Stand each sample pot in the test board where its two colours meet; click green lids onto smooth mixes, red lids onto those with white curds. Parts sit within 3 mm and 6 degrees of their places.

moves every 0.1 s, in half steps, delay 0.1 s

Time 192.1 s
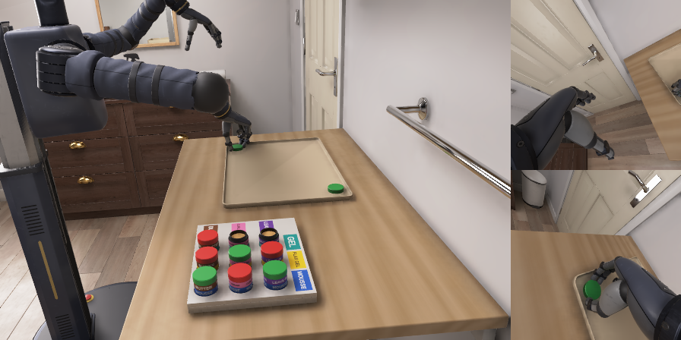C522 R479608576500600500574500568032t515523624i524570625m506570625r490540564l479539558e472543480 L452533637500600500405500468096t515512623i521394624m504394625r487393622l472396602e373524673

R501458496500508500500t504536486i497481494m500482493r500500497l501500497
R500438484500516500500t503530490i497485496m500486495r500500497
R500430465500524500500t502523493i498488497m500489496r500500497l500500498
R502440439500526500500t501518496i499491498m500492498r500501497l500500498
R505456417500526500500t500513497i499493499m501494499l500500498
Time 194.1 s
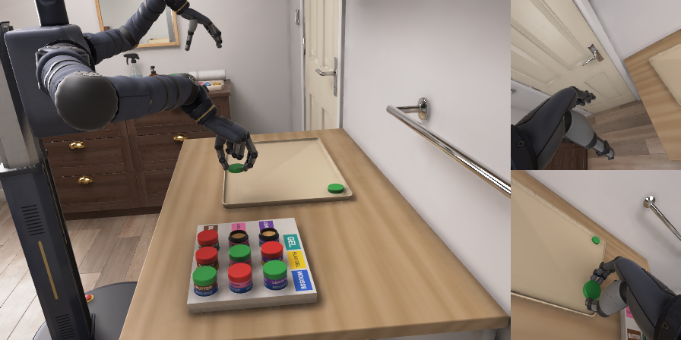C522 R484590481500600500599500483033t514522624i524570625m506570625r490543556l478542551e424529410 L452533637500600500405500468096t515512623i521394624m504394625r487393622l472396602e373524673

R506500388500526500500t502520495i498490498m500491498
R506500388498526500500e421494477 Le500500502
R504500388498528500500m500491497e428496481
R504500388500528500500t501518496i499491498e435496487
R504500388500528500500t501517496m500492497e445494491
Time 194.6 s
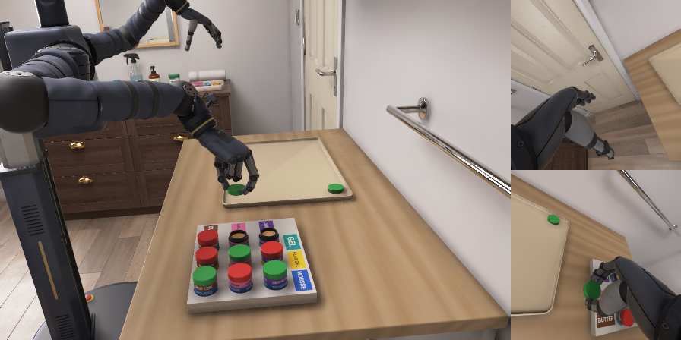C522 R486590447499600500590501456033t514522624i524571625m506570625r490543556l478542551e404527404 L452533637500600500405500468096t515512623i521394624m504394625r487393622l472396602e373524673

R505502390498526500500t501516496i499492498e452496493
R506504395498526500500m500493498e464500496
R505508419500528500500e484500498
R502510447500526500500
R500508475498516500500t501518496i499491498m500492497
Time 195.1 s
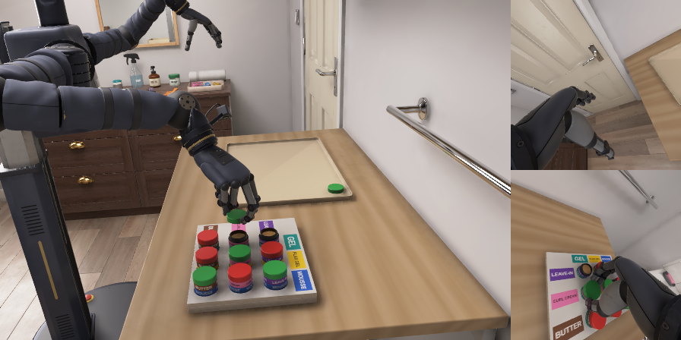C522 R487592424500600501577501437033t514522624i524571625m506571625r490543556l478542551e397526403 L452533637500600500405500468096t515512623i521394624m504394625r487393622l472396602e373524673

R499502494
hold
hold
hold
hold
R502510500i498490498
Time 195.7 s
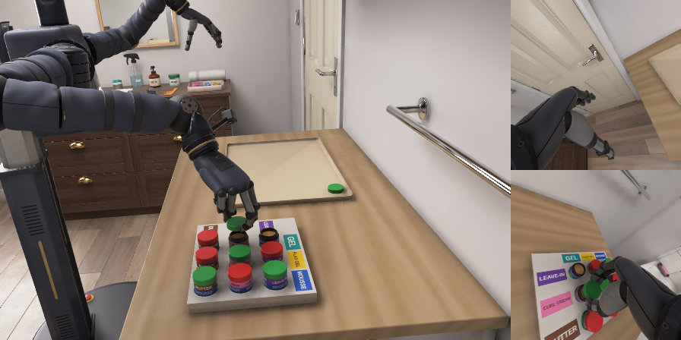C522 R487592422500600500574500433033t514522624i524570625m506571625r490543556l478542551e397526403 L452533637500600500405500468096t515512623i521394624m504394625r487393622l472396602e373524673

R500520502
R500522502
R500518500
R500512500
R500508500
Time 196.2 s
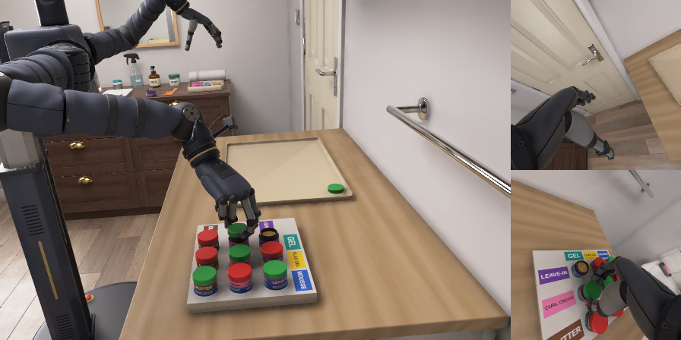C522 R487597422500600500575500433033t514522624i524570625m506570625r490543556l478542551e399526404 L452533637500600500405500468096t515512623i521394624m504394625r487393622l472396602e373524673

R500508500
R500508500
hold
hold
hold
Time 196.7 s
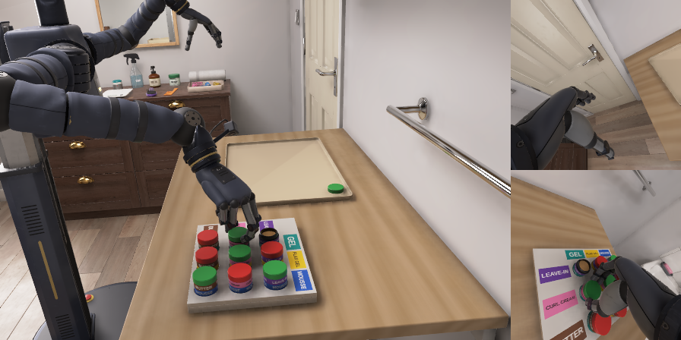C522 R487598422500600500574500433033t514522624i524570625m506570625r490543556l478542551e399526404 L452533637500600500405500468096t515512623i521394624m504394625r487393622l472396602e373524673

Rt501509498i499496499m500496499
Rt500499500i500499500m500499500
Rt500499500i500501500m500501500
Rt500498500i500503500m500503500
Rt500497500i500504500m500504500
Rt500493500i500507500m500507500r500499502l500499501
Rt501495500r500496504l501498505
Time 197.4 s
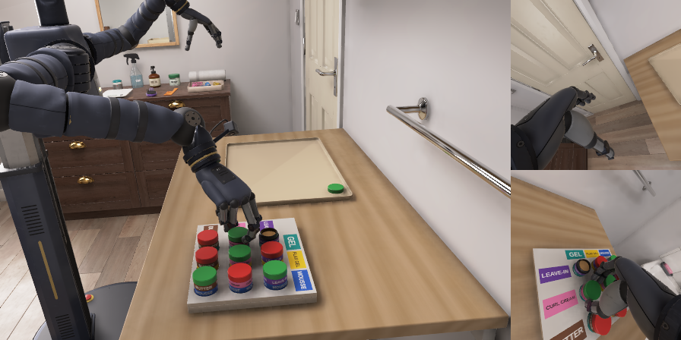C522 R487598422500600500574500433044t514517624i524576625m506576625r490543556l478541551e399526404 L452533637500600500405500468096t515512623i521394624m504394625r487393622l472396602e373524673

Rr500499505l500499504
Rr500499503l501498504
Rr500500502l501499504
Rr500500502l501500504
Rr500500502
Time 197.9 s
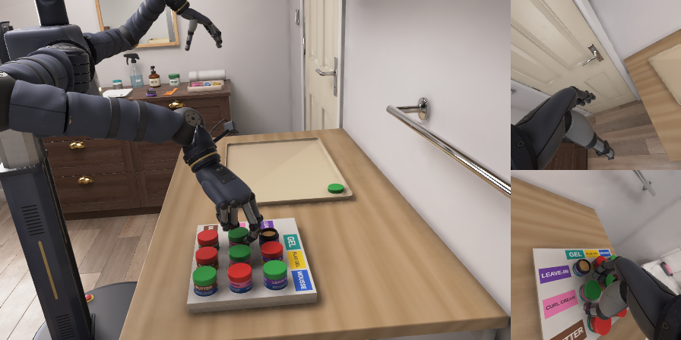C522 R487598422500600500574500433050t515514624i524579625m506579625r490541562l479539558e399526404 L452533637500600500405500468096t515512623i521394624m504394625r487393622l472396602e373524673

R498496500r500500502
R498492500r500500502l500500501
R500486498r500500502
R502482499r500500502
R508480494500500498500
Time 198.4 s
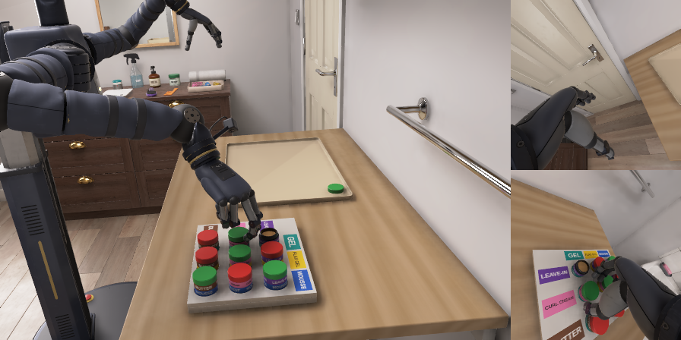C522 R487596422500600500574500433050t515514624i524579625m506579625r490541565l479539560e398526404 L452533637500600500405500468096t515512623i521394624m504394625r487393622l472396602e373524673

R518484484497500495500
R524492477494500492500
R523498479492500492500
R518504484
R510506492499500498500
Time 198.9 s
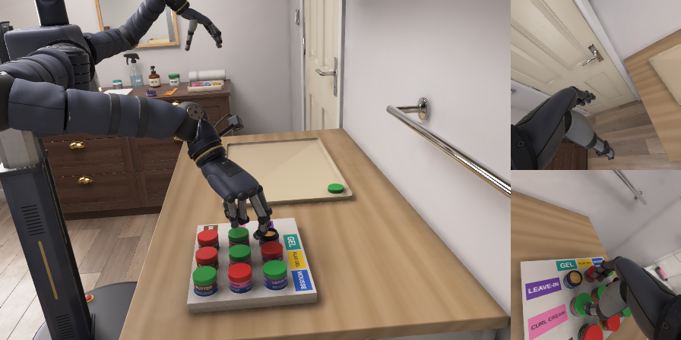C522 R493594417505600495574493433050t515514624i524579625m506579625r490541566l479539560e400526404 L452533637500600500405500468096t515512623i521394624m504394625r487393622l472396602e373524673

R503508497
R500510500
R500512500
R498516500
R498526500
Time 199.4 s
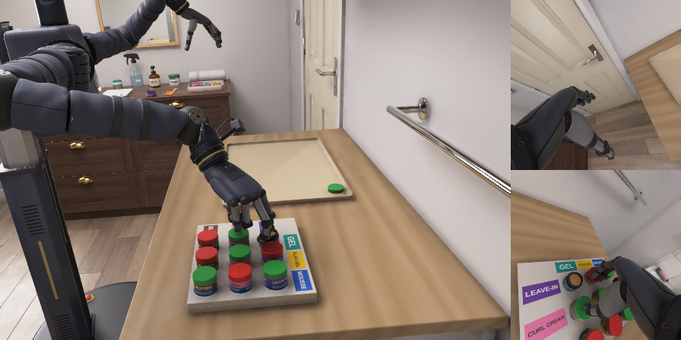C522 R493595416506600495574492434050t514514624i524579625m506579625r490541566l479539560e401526404 L452533637500600500405500468096t515512623i521394624m504394625r487393622l472396602e373524673

R500536498
R499538498
R499540496t503499501
R499538494
Rt504497502
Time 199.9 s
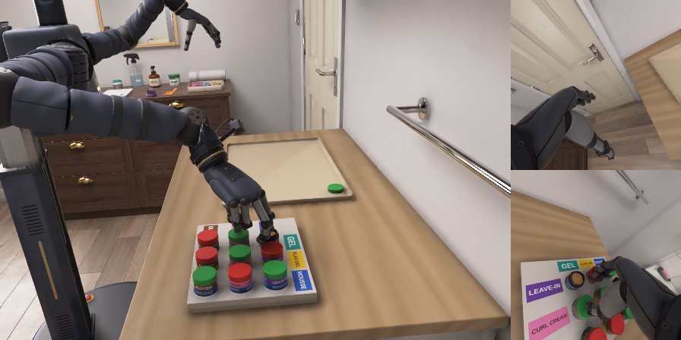C522 R493596417506600497575494434047t512517623i524579625m506579625r490541566l479539560e401526404 L451533638500600500405500468096t515512623i521394624m504394625r487393622l472396602e373524673

Rt505496502
R500528492e502510499
R500510492t506495502
R506496499494498499500
R513486513496494499500t504495501
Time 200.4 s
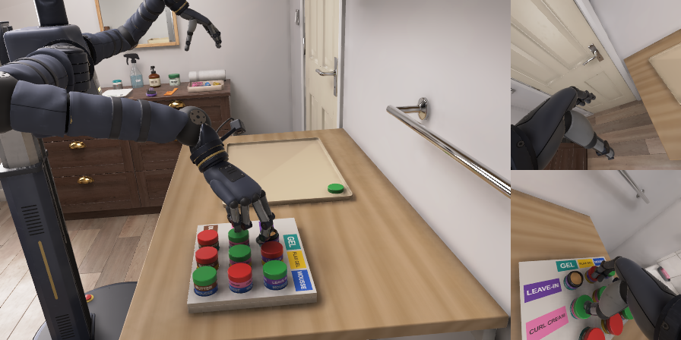C522 R493595416504600496575494434050t516514625i524579625m506579625r490541566l479539560e400527404 L452533637500600500405500468096t515512623i521394624m504394625r487393622l472396602e373524673

R526480539499492498500
R542482565500490500500t498501500
R558490584500488502500t497503499
R568498588500488502500t497503499
R567502590501488502500
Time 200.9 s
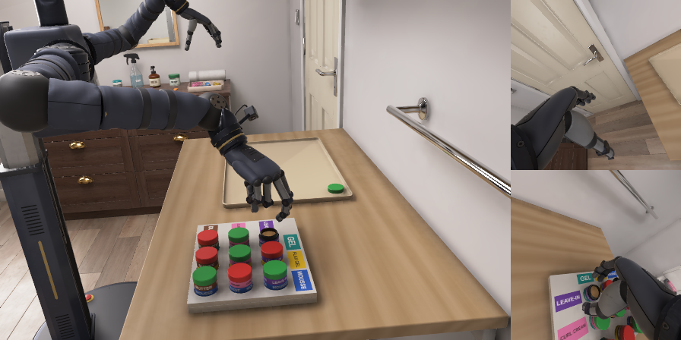C522 R506592434504600496581495442050t516514625i524579625m506579625r490541566l479539560e417528407 L452533637500600500405500468096t515512623i521394624m504394625r487393622l472396602e373524673

R565500591502488500500
R564498593502488500500
R564498593501488502500
R567500592500488502500
R567502592500486500500e579500558
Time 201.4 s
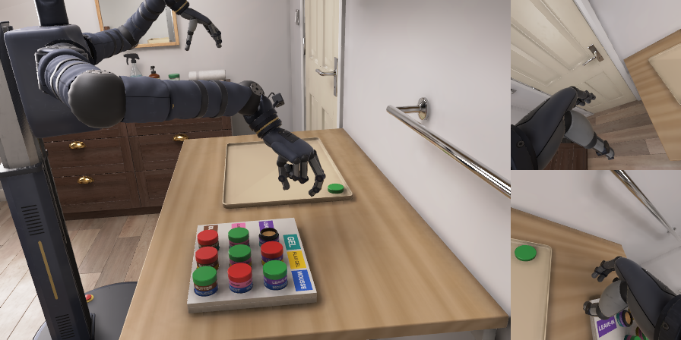C522 R524592459502600498587497451050t515514624i524579625m506579625r490541566l479539560e440531419 L452533637500600500405500468096t515512623i521394624m504394625r487393622l472396602e373524673

R565502591502486500500
R565500591502488500500
R562510586501488502500
R557520579502488500500
R544530560502488500500
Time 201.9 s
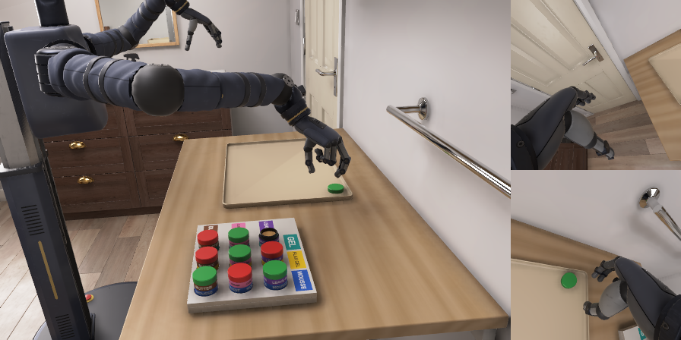C522 R541595483500600499593499462050t515514624i524579625m506579625r490541566l479539560e459532438 L452533637500600500405500468096t515512623i521394624m504394625r487393622l472396602e373524673

R525536533502488500500
R509530512500490500500
R501514502
hold
hold
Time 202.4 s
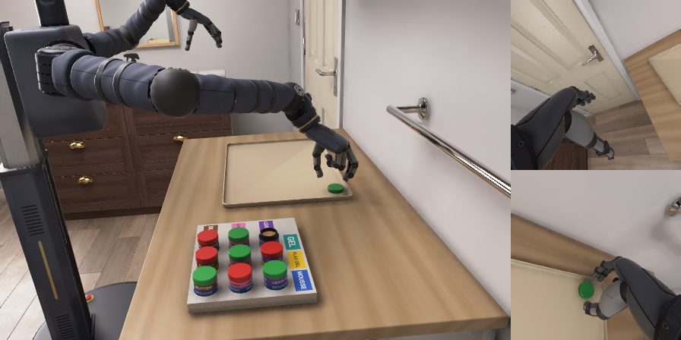C522 R544600488500600500595500468050t515514624i524579625m506579625r490541566l479539560e461535443 L452533637500600500405500468096t515512623i521394624m504394625r487393622l472396602e373524673

hold
R500514498
R500526498
R500528500
R502520500
